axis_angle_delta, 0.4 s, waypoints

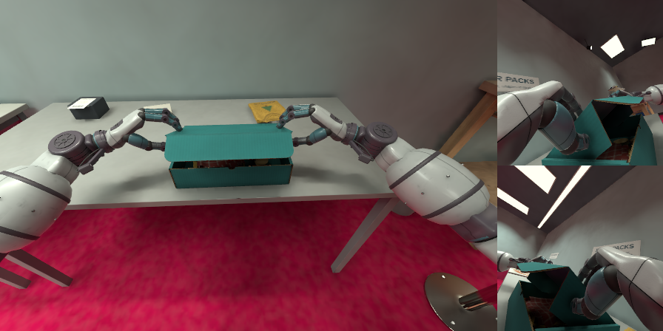R 760 -173 157, 27 82 -51, 39 40 83, 37, tips 21 30 153, 30 87 154, 6 87 154. L 774 181 155, 21 -83 -51, -35 42 -84, 40, tips 21 -28 153, 30 -88 154, 6 -88 155. Base. Head -5 42. Camera 247 -7 490, 74 -7 -67, -9 -100 0

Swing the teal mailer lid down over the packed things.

right position: 0.0 -0.3 0.0; gripper: 3.6; thumb: 0.0 0.0 0.0; index: 0.0 0.0 0.0; middle: 0.0 0.0 0.0
left position: 0.9 1.9 1.6; rotation: 0.09 0.93 0.35 4.9; gripper: 4.5; thumb: 0.0 0.4 0.0; index: 0.0 -0.4 0.0; middle: 0.0 -0.4 0.0
base: 0.0 0.0 0.0
head: -0.1 -0.1
